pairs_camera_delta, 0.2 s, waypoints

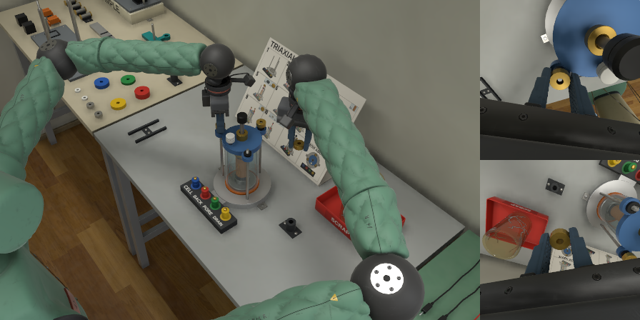R 147 -41 1255, 1 71 70, -95 -22 23, 27. L -55 -99 1407, 1 71 71, 7 70 -71, 27. Base. Camera 1151, -1 -71 -71

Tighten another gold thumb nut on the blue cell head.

R: position x=+0 y=+0 z=+0 grip=-27 | L: position x=-2 y=+1 z=+0 rotation rx=+0.0 ry=-0.2 rz=-0.1 grip=-27 | base forward=+0 left=+0 turn_left=+0.0
